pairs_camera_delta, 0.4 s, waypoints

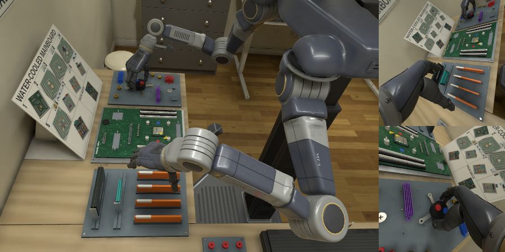R -213 -185 1260, -10 69 72, -59 54 -60, 62, tips 15 8 124, 24 85 125, 6 85 125, -10 40 67, -21 39 59. L -80 121 755, -10 69 72, 75 53 -40, 96, tips 15 12 123, 21 -106 124, 4 -106 125, -13 -107 122, -28 -104 102. Base. Camera 825, 10 -69 -72

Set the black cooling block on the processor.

R: position x=+0 y=+0 z=+0 grip=-16 thumb thumb_x=+0 thumb_y=+7 thumb_z=+0 index index_x=+0 index_y=-10 index_z=+0 middle middle_x=+0 middle_y=-9 middle_z=+0 ring ring_x=+0 ring_y=+0 ring_z=+0 little little_x=+0 little_y=+0 little_z=-1 | L: position x=+0 y=+0 z=+0 | base forward=+0 left=+0 turn_left=+0.0
